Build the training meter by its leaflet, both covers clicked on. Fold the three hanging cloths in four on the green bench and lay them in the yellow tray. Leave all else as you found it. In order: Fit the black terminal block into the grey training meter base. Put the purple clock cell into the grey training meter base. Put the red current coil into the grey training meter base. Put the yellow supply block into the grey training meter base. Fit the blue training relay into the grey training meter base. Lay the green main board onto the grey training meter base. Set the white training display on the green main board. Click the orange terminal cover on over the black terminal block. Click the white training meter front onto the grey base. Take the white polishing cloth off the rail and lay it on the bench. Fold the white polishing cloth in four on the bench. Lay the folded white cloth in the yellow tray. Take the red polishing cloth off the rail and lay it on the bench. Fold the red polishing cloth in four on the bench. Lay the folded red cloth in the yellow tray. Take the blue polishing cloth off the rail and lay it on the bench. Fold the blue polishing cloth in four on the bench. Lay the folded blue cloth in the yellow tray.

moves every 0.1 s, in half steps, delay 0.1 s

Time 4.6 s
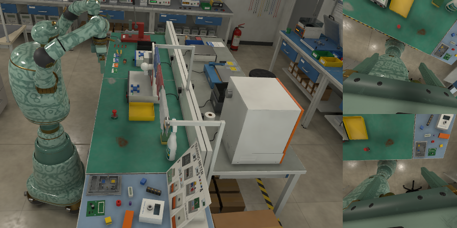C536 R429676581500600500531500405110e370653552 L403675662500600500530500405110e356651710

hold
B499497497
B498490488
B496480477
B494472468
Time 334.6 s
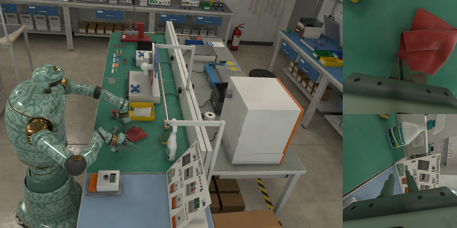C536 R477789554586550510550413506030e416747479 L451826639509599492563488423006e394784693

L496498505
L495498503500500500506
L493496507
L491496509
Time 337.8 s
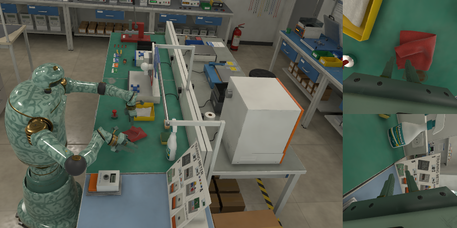C536 R477789554586550510550413506030e416747479 L461811645502600501537500407030e404773688

L504506502501536502500
L503508505500536500500
L503508505500536500500
L502508503500536500500
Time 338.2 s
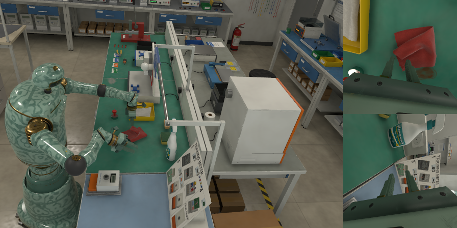C536 R477789554586550510550413506030e416747479 L462813646501600501512500401030e403776686

L504506502500534500500
L505506504500534500500
L505506504501536502500
L504506502501536502500
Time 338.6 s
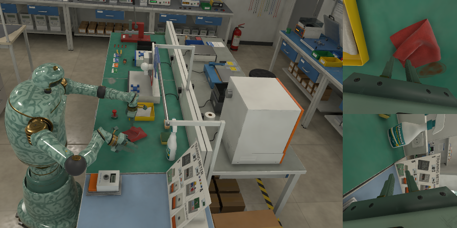C536 R477789554586550510550413506030e416747479 L463815646501600500486500401030e403778685

L504506502500536500500e499516488
L503508505500534500500
L503508505500534500500
L505506504500534500500
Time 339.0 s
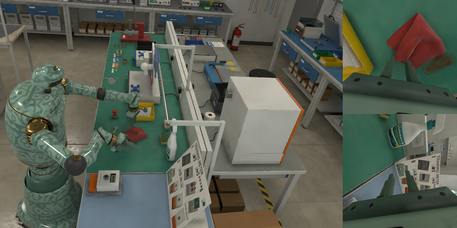C536 R477789554586550510550413506030e416747479 L464817647500600500458500409030e403781683

L503504500500528500500
L501504502500520500500
hold
hold
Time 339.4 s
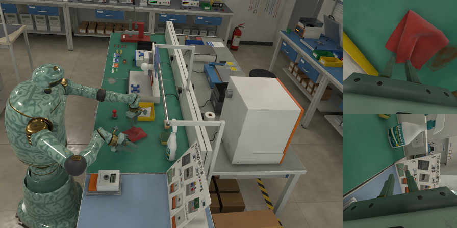C536 R477789554586550510550413506030e416747479 L465818648500600500442500419030e403782682

L500498500500500500500
hold
hold
L497508500
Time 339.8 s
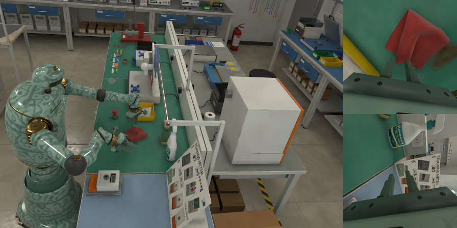C536 R477789554586550510550413506030e416747479 L465818648500600500441500419030e403782682

L498516501
L498520501
L500520500
L500522500
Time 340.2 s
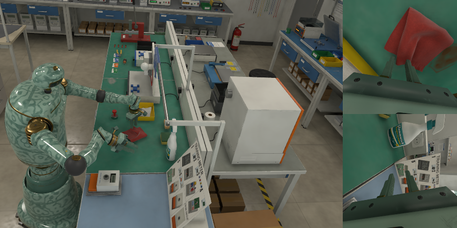C536 R477789554586550510550413506030e416747479 L465822648500600500442500419030e402785681

L501520502500500500496e495518489
L501512502
L501504502500500500495
L502498506
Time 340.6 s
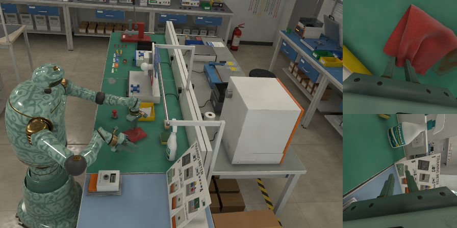C536 R477789554586550510550413506030e416747479 L465825648500600500442500419021e401787679

L502498506500500500494
L503498505
L502498503500500500496
L502498503
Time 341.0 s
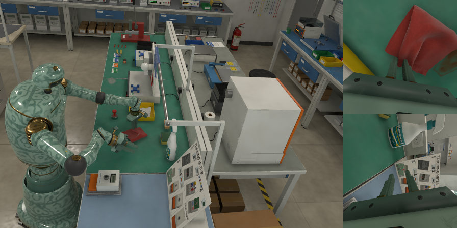C536 R477789554586550510550413506030e416747479 L466825649500600500442500419011e401787679

L501498504
hold
hold
L500500500
hold
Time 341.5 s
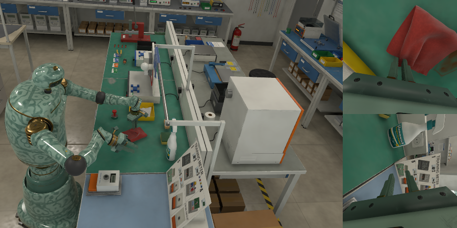C536 R477789554586550510550413506030e416747479 L466825650500600500442500419011e402786679

L500500500500500500497
hold
L500498503
L501498504500500497495
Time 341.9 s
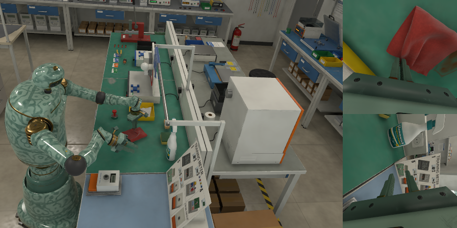C536 R477789554586550510550413506030e416747479 L466825650499600500442500419005e402786679

hold
L500500500500500500500
hold
L500498500
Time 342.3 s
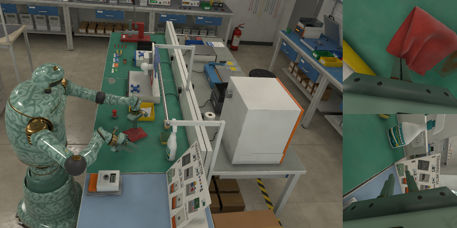C536 R477789554586550510550413506030e416747479 L466825650500600500442500419002e402786679

hold
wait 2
L500494500
L502488499499502498500
L502482496499504498500
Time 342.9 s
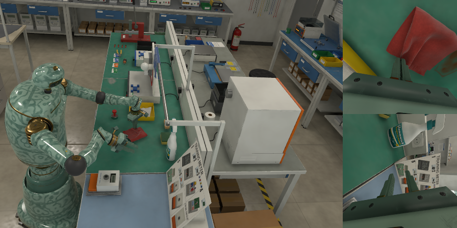C536 R477789554586550510550413506030e416747479 L467825650500600500442500419002e402786679

L502480496499504498500
L504478495498504497500
L505476497498506497500
L509476499498508497500
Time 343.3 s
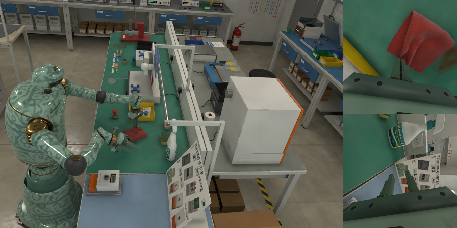C536 R477789554586550510550413506030e416747479 L467821650502600499439500420002e402785680

L512478499498510497500
L513482501498512497500
L515486504496516498500
L517492507496516498500
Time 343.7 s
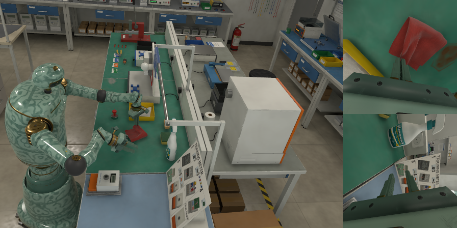C536 R477789554586550510550413506030e416747479 L470817650504600497434500425002e404782680

L517498507494516499500
L513506508494514502500
L510512510494510502500
L506512508496506501500
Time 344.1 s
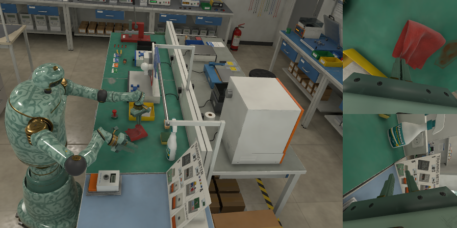C536 R477789554586550510550413506030e416747479 L473816651503600493426497433002e405781678

L503508505497504500500
L501504502498504501500
hold
L498500501500500500500
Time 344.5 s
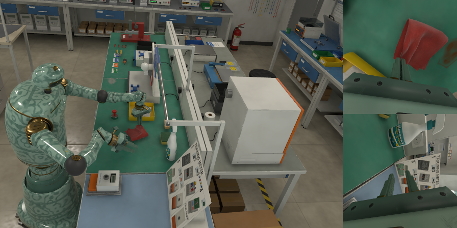C536 R477789554586550510550413506030e416747479 L474818652502599490423495436002e405782677

hold
hold
L498502497500504500500
L495508496498508501500
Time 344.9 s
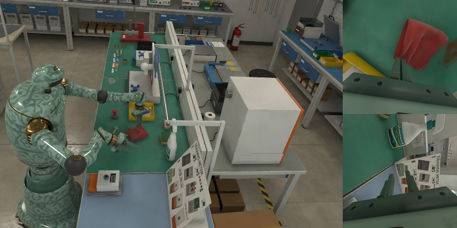C536 R477789554586550510550413506030e416747479 L474819652502599490423495436002e405782677

L493512497500508503500
L493512497500508503500
L495512496498506501500
L496512498498504501500
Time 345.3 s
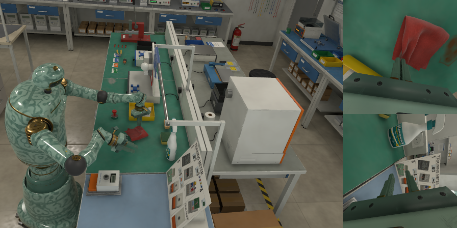C536 R477789554586550510550413506030e416747479 L473821652500599490420494441002e405783677

L497512500
L497512500
L497512500
L497512500500500500510
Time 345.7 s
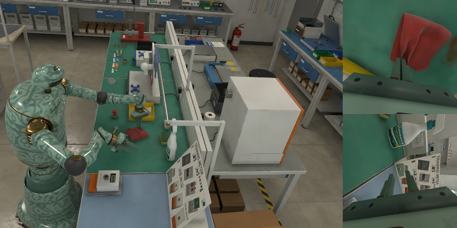C536 R477789554586550510550413506030e416747479 L473824652499599489419493441002e404784676

L500506500500500500505
L504502502500500500505
hold
L502498503500500500506
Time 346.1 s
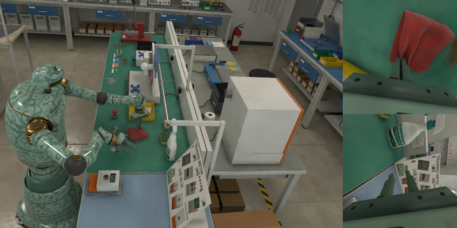C536 R477789554586550510550413506030e416747479 L473826652499599489419493441008e404785676

L502496503
L503496505
L505494504
L505492504500500497505
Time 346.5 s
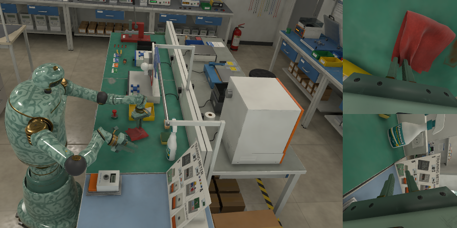C536 R477789554586550510550413506030e416747479 L474825652499599489419493441014e405784675

L505490504
L502490503
L499484498502502499500
L492480496504504499504
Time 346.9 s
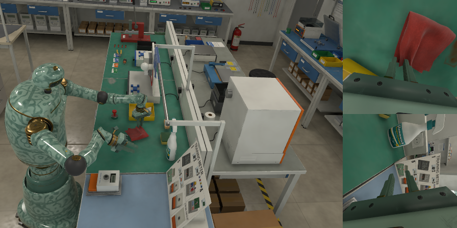C536 R477789554586550510550413506030e416747479 L475823653500599489419494442019e405783676

L490478493506504498500
L487480489506504498500e497504500
L487486482503504498500
L487492478502504499500
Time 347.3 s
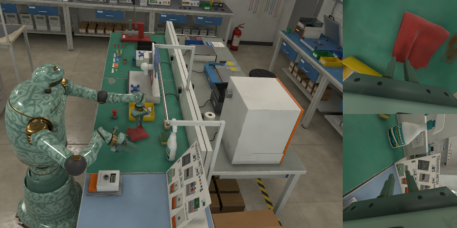C536 R477789554586550510550413506030e416747479 L473819652501600493418497443023e405783676

L485494479502504499500
L485494479503504498503
L485494479
L487496478503502500500
